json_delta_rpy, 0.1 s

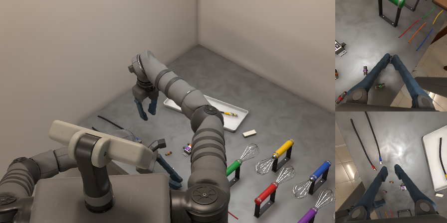R 712 -89 125, 12 3 -99, 67 -74 5, 22. L 467 -181 18, -15 -69 -71, -98 22 0, 8. Camera -781 -170 1515, 73 0 -68, -3 -100 -4

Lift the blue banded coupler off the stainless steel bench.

{"left": {"position": {"x": -0.1, "y": 1.6, "z": 10.0}, "grip": 0.00}}
